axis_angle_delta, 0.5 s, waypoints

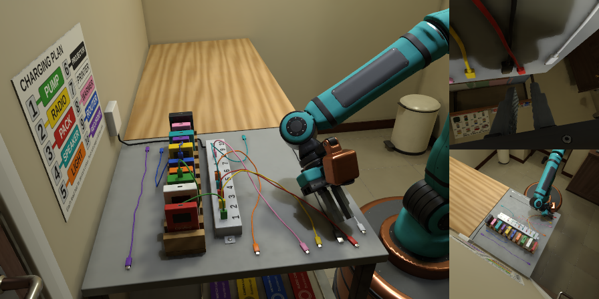R 473 216 849, -29 76 -59, -94 -35 0, 18. Base. Camera 774 774 1399, -6 -85 -53, -99 10 -4

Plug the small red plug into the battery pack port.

position: -0.4 0.6 -2.4; rotation: -0.99 0.15 -0.02 0.1; gripper: 1.3
base: 0.0 0.0 0.0
